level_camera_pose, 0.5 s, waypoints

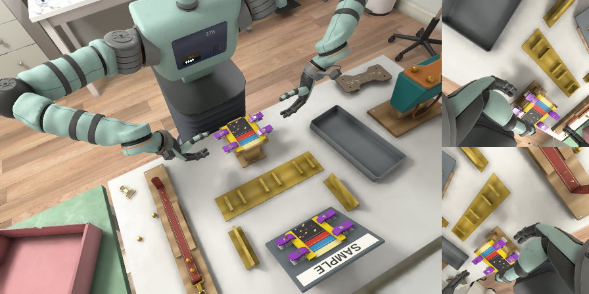R -106 590 402, 87 19 45, -17 98 -8, 70, tips 12 -2 104, 18 81 105, 3 80 105. L 132 589 523, -87 23 -44, -21 -97 -10, 70, tips 12 2 104, 18 -81 106, 3 -80 105. Base. Camera 735, -9 83 55, 99 10 0
R474647350587519545483598492070t500500500i500500500m500500500 L533647381413523456479403490070t500500500i500500500m500500500 B500500500

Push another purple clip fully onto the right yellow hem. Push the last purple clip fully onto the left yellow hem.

R473646350585522549481598491070 L534645381412526460477403490070
